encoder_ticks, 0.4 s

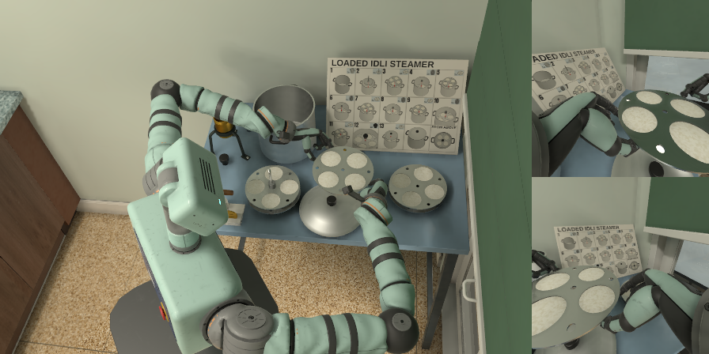R joints 76 41 -67 99 65 -44 101, 535 68 178, -12 70 -71, 98 18 2, 29, tips 13 11 105, 13 68 105, 5 37 62. L joints 50 89 -54 123 59 -31 107, 502 229 179, 16 -68 -71, -98 -21 -2, 28, tips 13 -11 104, 13 -67 105, 5 -36 62. Torso joints 249. Base. Camera 21 -688 1412, 19 59 -78, 89 -44 -12
2917,2513,1284,3174,2784,1544,3196,29,13,11,105,13,68,105,5,37,62,2618,3057,1438,3446,2724,1699,3261,28,13,-11,104,13,-67,105,5,-36,62,249,0,0,2048

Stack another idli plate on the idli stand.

2918,2513,1284,3174,2784,1544,3196,28,13,12,105,13,67,106,5,37,63,2618,3057,1438,3447,2724,1698,3261,27,13,-11,105,13,-67,106,5,-36,62,249,-14,10,2054
